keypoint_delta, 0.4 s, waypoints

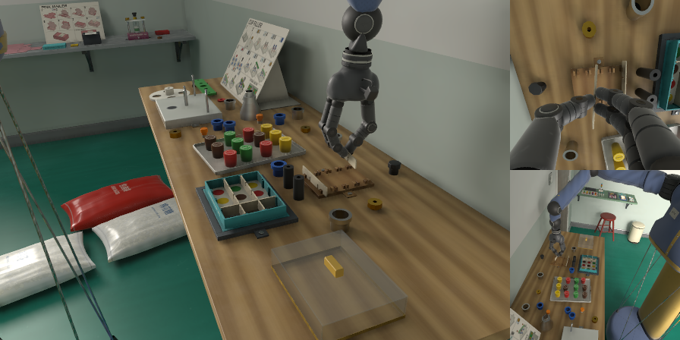R 187 371 838, -7 100 -1, -98 -7 -20, 0, tips 0 -11 176, 15 9 178, -15 9 178. Camera 460, -2 45 89, 100 4 0

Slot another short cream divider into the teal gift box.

R447486486498500498498499511t500508496i500494497m500494497
